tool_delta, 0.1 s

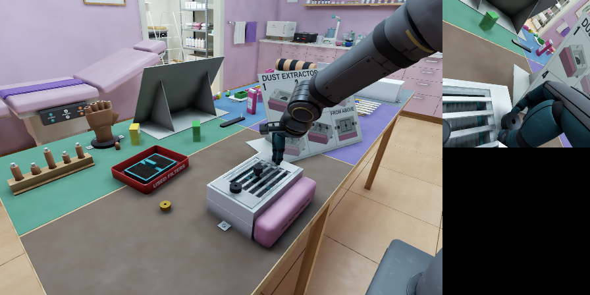R 154 331 565, -1 100 0, 0 0 100, 16, tips 13 21 105, 13 62 106, 5 37 62. Base. Camera 428, 1 47 88, 100 -2 0

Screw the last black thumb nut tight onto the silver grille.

R499503500500500500496t499505500i500501500m500500499 B500500500
